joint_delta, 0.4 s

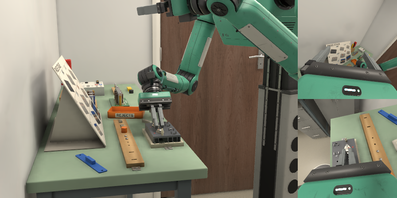R joints 15 8 -35 98 -136 66 -38, 525 72 58, 21 71 -67, 96 -28 -1, 8. L joints 30 37 -5 106 -72 64 -34, 611 223 432, 34 -94 -7, -92 -35 18, 110. Torso joints 801. Base. Camera 1067 1077 388, -44 -87 -21, -89 45 -1

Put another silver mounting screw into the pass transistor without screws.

R501500500502499503503506 B500500500
